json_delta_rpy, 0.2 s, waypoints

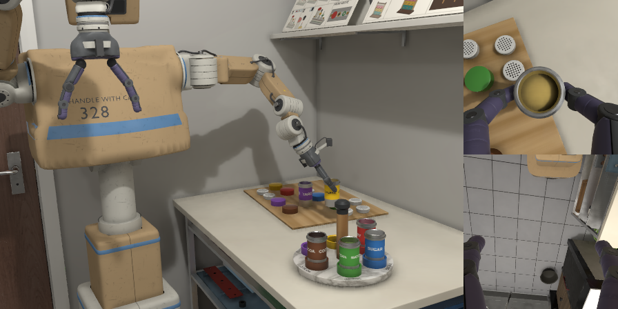R 394 -113 468, 0 0 -100, 0 100 0, 126, tips 0 -74 146, 0 74 147. L 177 654 129, 28 49 -83, 86 -50 0, 42, tips 0 28 146, 0 -30 147. Base. Camera 1365 -340 568, -86 46 -21, 48 88 -4

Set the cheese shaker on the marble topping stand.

{"right": {"position": {"x": -0.2, "y": 0.1, "z": 0.0}}, "left": {"position": {"x": 40.9, "y": -30.9, "z": 1.1}, "rotation": {"roll": -0.1, "pitch": 0.1, "yaw": -6.5}, "grip": 0.22, "thumb": {"thumb_x": 0.0, "thumb_y": -13.2, "thumb_z": -3.6}, "index": {"index_x": 0.0, "index_y": 20.2, "index_z": -5.5}}, "base": {"forward": 0.0, "left": 0.1, "turn_left": 0.0}}
